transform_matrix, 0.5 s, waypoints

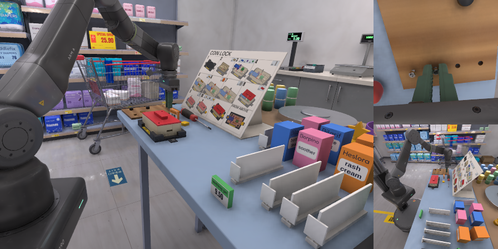R 432 498 26, 0 0 -100, -35 94 0, 8. Base. Camera 370 -440 266, 14 93 -33, 99 -14 3
matrix: -0.935 -0.353 -0.001 0.432 -0.353 0.935 -0.003 0.498 0.002 -0.003 -1.000 0.026; gripper: 0.008
base: 0.000 0.000 0.000

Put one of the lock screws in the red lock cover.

matrix: -0.935 -0.354 0.000 0.433 -0.354 0.935 -0.001 0.496 0.000 -0.001 -1.000 0.048; gripper: 0.000
